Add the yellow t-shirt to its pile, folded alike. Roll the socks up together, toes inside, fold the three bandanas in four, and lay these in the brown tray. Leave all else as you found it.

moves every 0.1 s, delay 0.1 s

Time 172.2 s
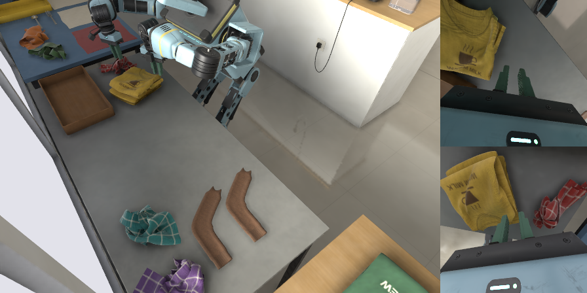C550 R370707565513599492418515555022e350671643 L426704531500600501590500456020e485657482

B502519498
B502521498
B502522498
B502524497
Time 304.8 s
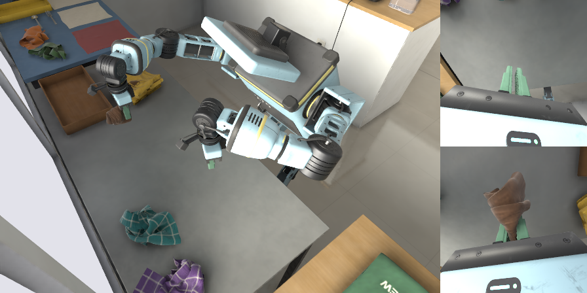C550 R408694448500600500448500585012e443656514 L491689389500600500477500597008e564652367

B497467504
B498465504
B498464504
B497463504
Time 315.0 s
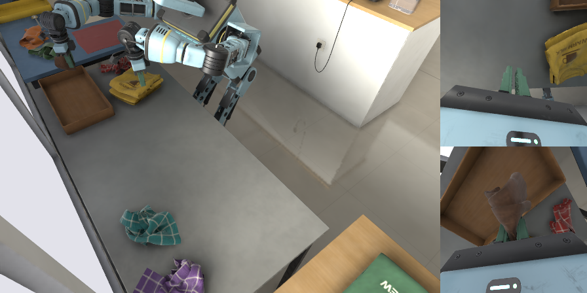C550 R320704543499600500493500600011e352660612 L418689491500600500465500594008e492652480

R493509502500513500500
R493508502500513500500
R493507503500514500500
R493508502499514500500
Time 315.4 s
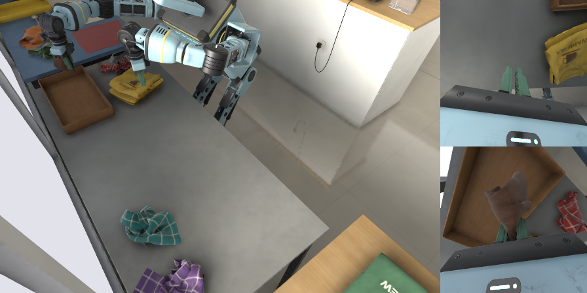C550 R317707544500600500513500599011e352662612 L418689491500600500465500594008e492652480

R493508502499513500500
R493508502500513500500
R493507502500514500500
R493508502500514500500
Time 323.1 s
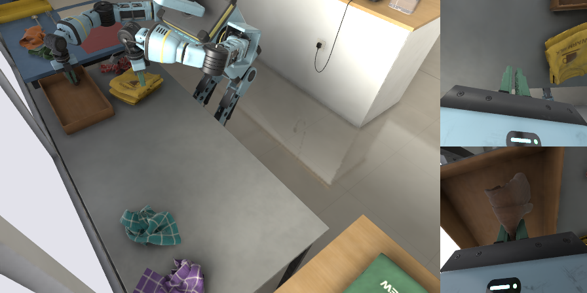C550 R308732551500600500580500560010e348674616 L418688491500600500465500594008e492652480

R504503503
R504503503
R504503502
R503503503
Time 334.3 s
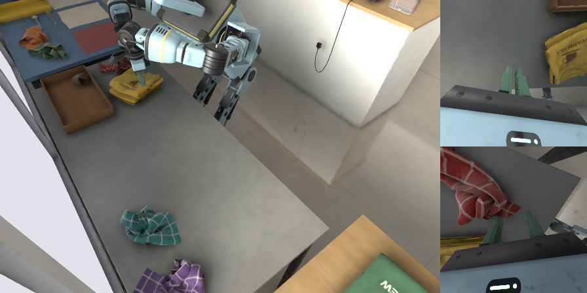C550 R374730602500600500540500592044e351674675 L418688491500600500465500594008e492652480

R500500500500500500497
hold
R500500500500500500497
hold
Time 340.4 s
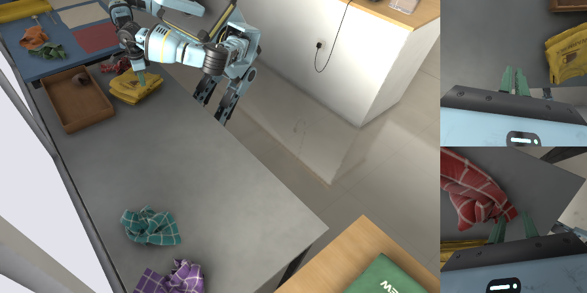C550 R375734603500600501540500592034e351676676 L418688491500600500465500594008e492652480

R500497501
hold
hold
R500500500
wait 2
R500501500 L500498500e498504499
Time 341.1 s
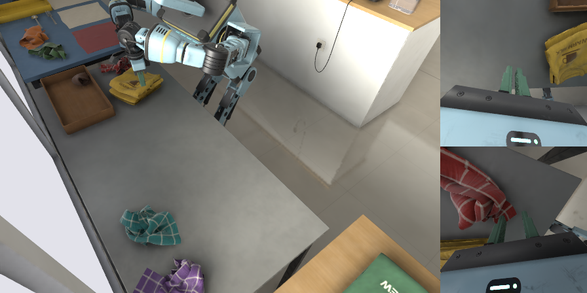C550 R375733604500600501540499592034e352676676 L418688491500600500465500594008e492652480

Re500496500 L500495500e497507498
R500501500500500499500e500494500 L500493500e496507498
Re500492500 L500490500e496504499
Re500491499 L500488501e496501499
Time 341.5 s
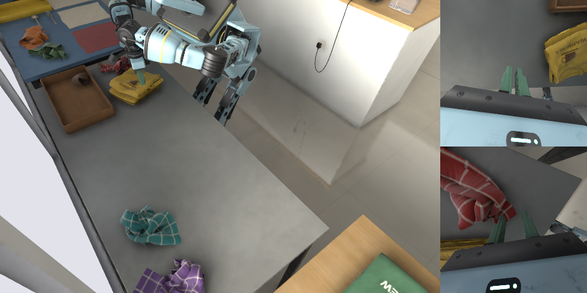C550 R375733603500600501540499592034e352674676 L418686491499600500465500594008e491654479

Re500489499 L500485501e496497500
Re500488499 L500483500e496494501
R501501500e500487498 L500483500e496493502
Re500487498 L500480500e496491502
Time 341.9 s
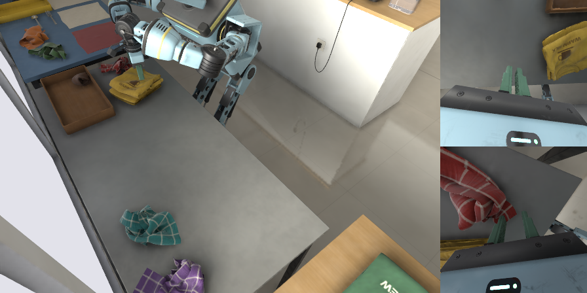C550 R375734604501600501540499592034e352670676 L418680492499600500465500594008e489653479

Re500486498 L500479500e496489503
Re500485497 L500478500e496488503
Re500485497 L500479500e497488503
Re500484497 L500479500e498485504
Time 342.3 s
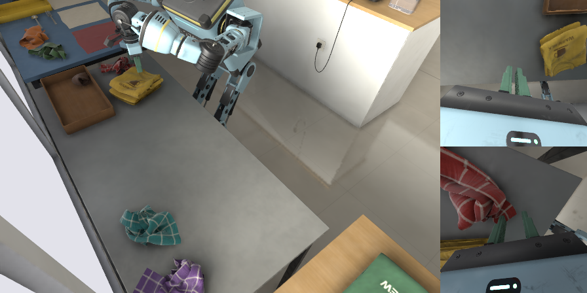C550 R375734604501600501540499592034e352664675 L418670492499600500465500594008e487648481

R500500500e500486497 L500481500e499484504
R500499500e500487497 L500482500e501484504
Re501487497 L500484500e501484503
R500499500e501484495 L500486500e502483503
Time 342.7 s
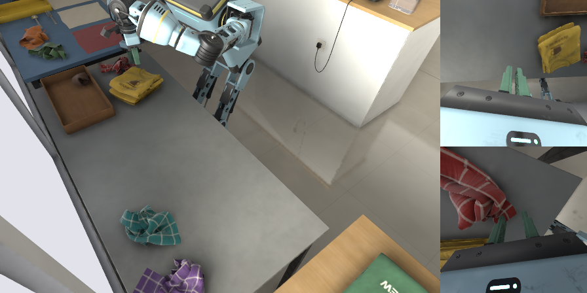C550 R375734604500600501540499592034e352657674 L418661492499600500465500594008e486641482

R500499499e501483495 L500488500e503483504
Re501488496 L500493500e502489502
L500495500e500493502
R500499500
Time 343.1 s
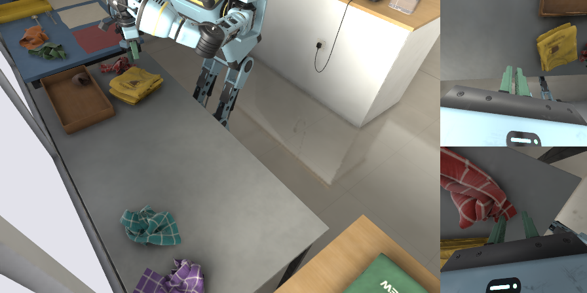C550 R375733604500600501540499592034e352651671 L418656492499600500465500594008e487634484

R500497499 L499497500
hold
R500499500 L500499500
hold
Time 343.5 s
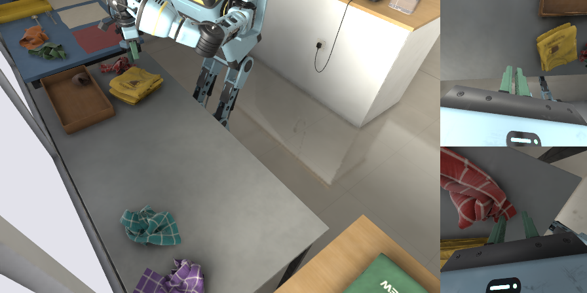C550 R375733604500600501540499592034e352650671 L417656492500600500465500594008e487634484

hold
R500500499499501500494
R499500498499503500500
R499500497498505501500
R499501495497507502500
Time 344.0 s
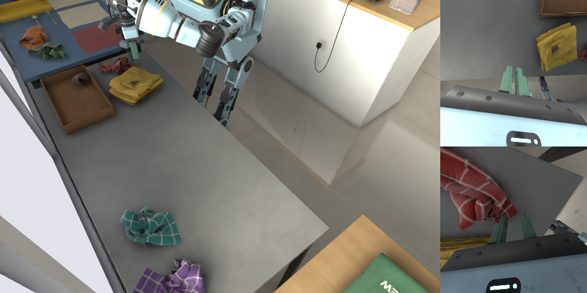C550 R375733603500600500542500591028e352650671 L418656492499600500465500594008e487634484

R498503494496509502500
R497504494496511503500
R497505494495512503500
R498506495495511503500
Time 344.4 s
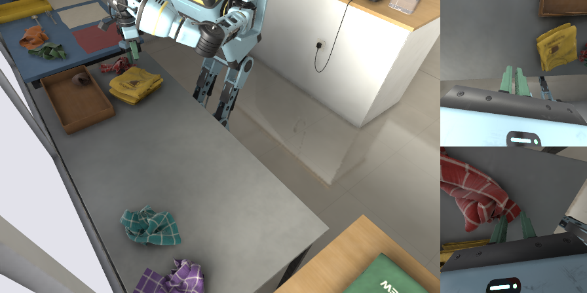C550 R374735601497600495553506585028e352652671 L418656492499600500465500594008e487634484

R498507497496508502500
R498507497498505501500
R498508498
R499507499
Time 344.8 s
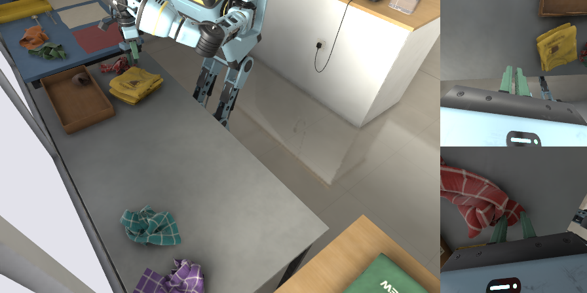C550 R373738599493599491563512577028e352654671 L418656492499600500465500594008e487634484

R500505500
R500503500499500501500
hold
R500501500500500500500
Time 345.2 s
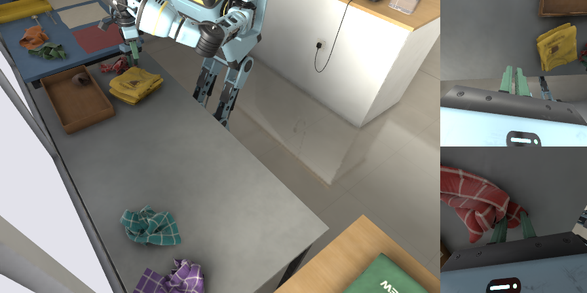C550 R373740599492599490563512576028e352655671 L418656492499600500465500594008e487634484

hold
hold
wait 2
R500501500
R500502500
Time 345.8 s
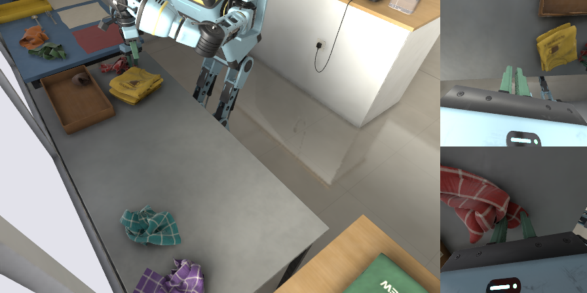C550 R373740599492599490563512576028e352655670 L418656492499600500465500594008e487634484

R500502500
R499502499
R499502499500500500497
hold
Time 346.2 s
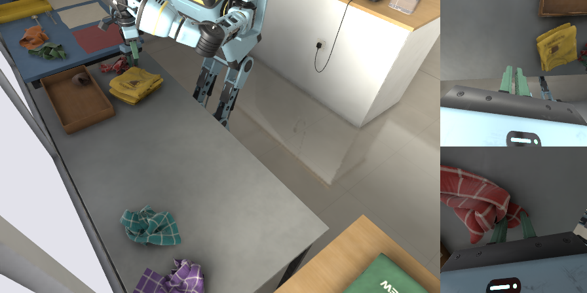C550 R373741599492599490563512576028e352655670 L418656492499600500465500594008e487634484

hold
R499502499500500500497
hold
hold
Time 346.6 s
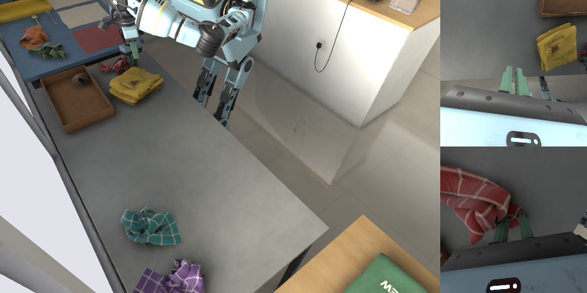C550 R373741599493599491563512577022e352655670 L418656492499600500465500594008e487634484

R499501500500500500497
hold
R499502500500500500497
hold
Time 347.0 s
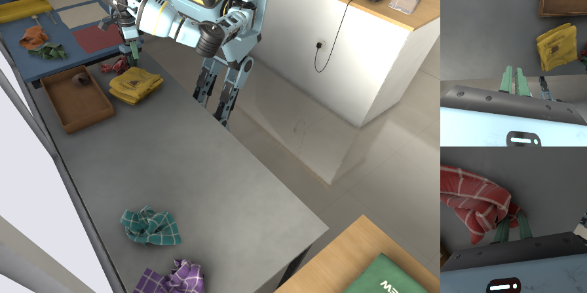C550 R373741599493599491563512577016e352655670 L418656491499600500465500594008e487634484

R499502499
hold
R499501500499500500497
hold
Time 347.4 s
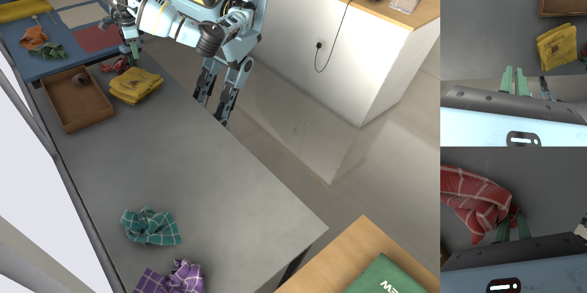C550 R372741599493599491563512577013e352655670 L418656492499600500465500594008e487634484

R500502500
R500502499
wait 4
R500501500
hold
hold
R500502500
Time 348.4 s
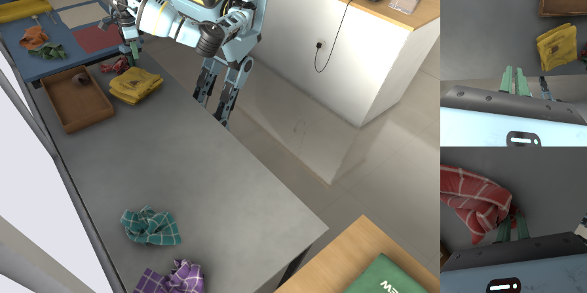C550 R372741599493599490563512577013e352655670 L418656492499600500465500594008e487634484

hold
hold
hold
hold
hold
hold
hold
hold
hold
R500501500
hold
R500502500
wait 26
R500501500500500500495
hold
R500502499500500500497
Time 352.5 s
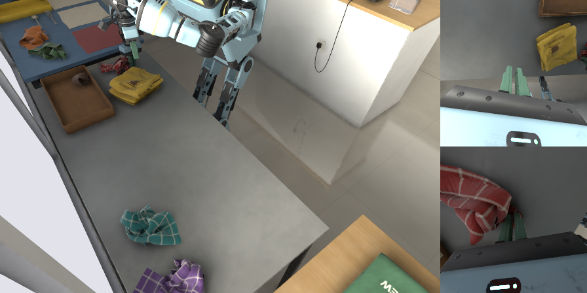C550 R372741599493599490563512577007e352655670 L418656492499600500465500594008e487634484

hold
hold
hold
hold
R499502500
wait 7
R500501500
hold
R500502500
hold
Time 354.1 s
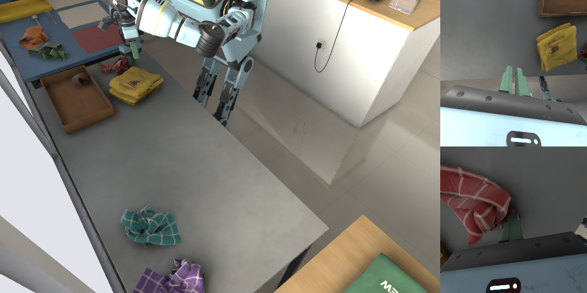C550 R372741598493599490563512577000e352655670 L418656492499600500465500594008e487634484

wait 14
R500501500
hold
R500502500
hold
hold
hold
hold
hold
hold
hold
hold
hold
hold
hold
hold
hold
R500501500
hold
R500502500
hold
hold
R500500500500500500512
R500499500501500500500
